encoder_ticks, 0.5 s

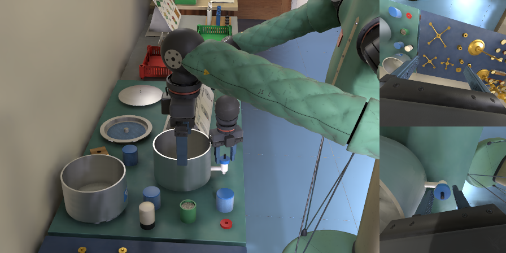R joints 57 27 -89 119 -123 92 160, 513 50 70, 0 0 -100, -93 -37 1, 47. L joints 136 84 -122 108 98 -101 24, 615 620 501, 0 0 -100, 0 100 0, 110. Torso joints 733. Base. Camera 550 1469 1058, 5 -85 -52, -100 -6 0
2691,2353,1034,3400,646,3092,3865,47,3591,3006,662,3281,3164,894,2318,110,733,0,0,2048

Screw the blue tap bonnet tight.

2799,2346,923,3402,694,3009,3242,47,3593,3006,663,3280,3165,892,2318,110,731,0,0,2048
